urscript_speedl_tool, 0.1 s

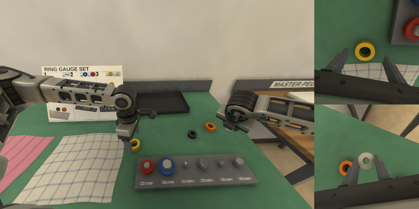R 325 349 316, 41 84 35, 64 1 -77, 34. L -99 376 265, 0 100 -1, -15 0 -99, 78. Base. Camera 430, 0 59 81, 100 0 0

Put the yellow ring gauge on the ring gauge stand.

speedl(in_tool([-0.231, -0.024, -0.148, -0.09, 0.02, 0.18]), a=5) # right
rq_move(198) # right
speedl(in_tool([0.000, 0.000, 0.000, 0.00, 0.00, 0.00]), a=5) # left
rq_move(75) # left
set_base([0.000, 0.000, 0.00])
